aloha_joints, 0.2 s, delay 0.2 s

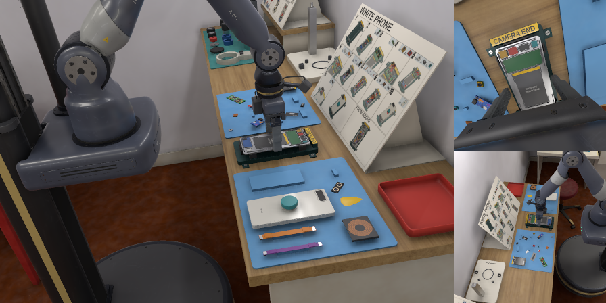R joints 0 48 101 0 31 0, 461 2 37, 1 0 -100, 1 -100 0, 88. Torso joints 505. Base. Camera 316 -914 593, 2 85 -53, 99 -10 -12
[-0.004, 0.843, 1.758, 0.003, 0.533, -0.005, 0.80, 0.505, 0.000, 0.000, 0.000]

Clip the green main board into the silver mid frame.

[-0.134, 0.752, 1.794, 0.007, 0.583, 0.290, 0.45, 0.505, 0.000, 0.000, 0.000]
